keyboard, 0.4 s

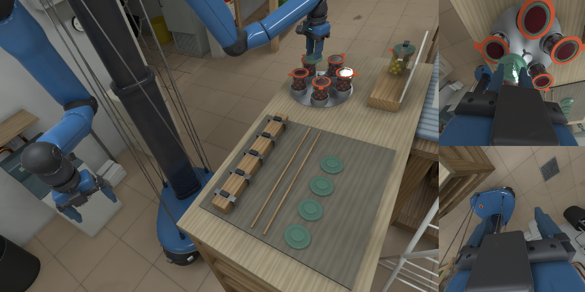R -470 584 365, 0 100 0, -86 0 -52, 94. L 274 568 956, 0 100 -1, 46 -1 -89, 34. Base. Camera 719, -14 73 67, 98 19 0

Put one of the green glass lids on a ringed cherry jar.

L> a2 f8 w43 e4 x10
